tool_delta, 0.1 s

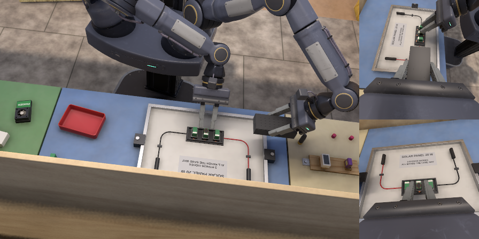R 149 968 610, -7 72 -69, -100 0 10, 25. L 340 903 579, -65 75 6, 10 0 99, 54. Camera 1816, 5 84 54, 100 -6 0

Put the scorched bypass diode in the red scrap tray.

R494498517500500500475 L500500500500500500490
